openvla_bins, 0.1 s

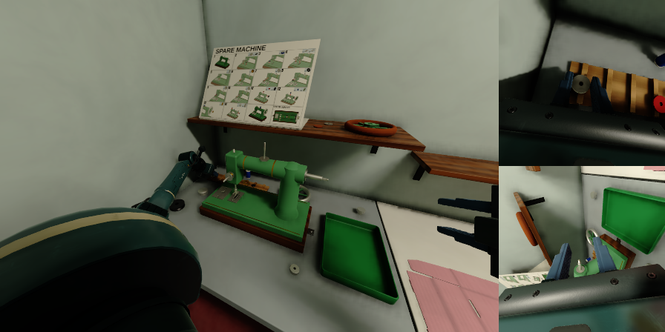R 334 85 276, 16 6 99, -8 100 -4, 37. L -190 42 873, 30 33 89, 91 19 -38, 29. Base. Head 44 27. Camera 1267, 0 -89 -46

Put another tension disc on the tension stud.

128 128 128 128 128 128 85 128 124 125 128 128 128 43 128 128 128 128 128
